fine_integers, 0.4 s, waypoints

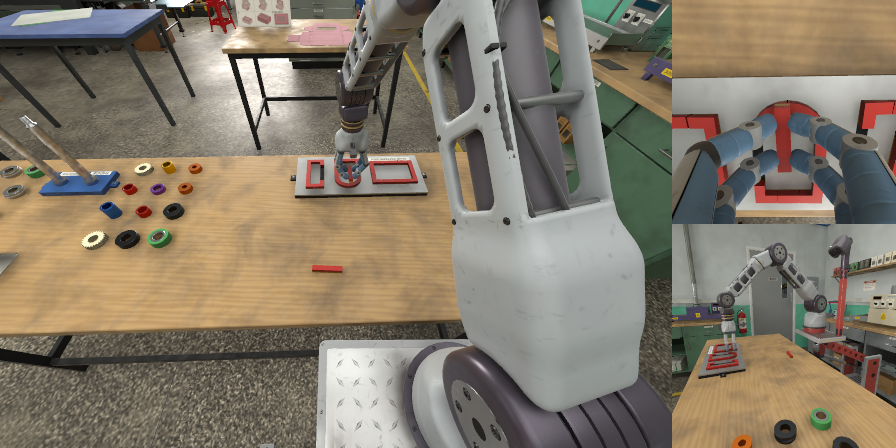R 871 140 63, -1 -1 -100, -3 100 -1, 8, tips 18 -13 146, 18 11 146, -18 12 146, -18 -12 147. Base. Head 0 53. Camera 280 189 566, 60 0 -80, -1 -100 0
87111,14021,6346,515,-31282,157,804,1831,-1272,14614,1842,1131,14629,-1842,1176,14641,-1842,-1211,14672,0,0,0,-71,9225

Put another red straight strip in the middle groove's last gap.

91892,10642,5240,238,-31299,272,0,1831,-270,14179,1842,-459,13921,-1842,-500,13891,-1842,512,13920,-1,25,0,-93,9228
